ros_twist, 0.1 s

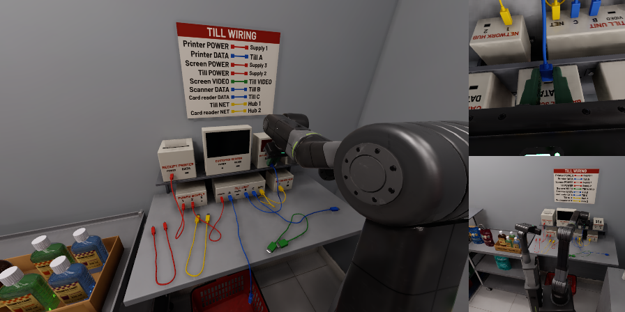R 332 535 1115, 13 49 -86, -97 25 0, 16. Base. Head 60 24. Camera -123 81 1426, 46 79 -41, 86 -51 0

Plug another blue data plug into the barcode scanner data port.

twist: {linear: {x: 0.002, y: 0.029, z: -0.001}, angular: {x: 0.00, y: 0.00, z: 0.00}}
gripper: {position: 0.000}
cmd_vel: {linear: {x: 0.000, y: 0.000}, angular: {z: 0.00}}
head: {pan: 0.00, tilt: 0.00}
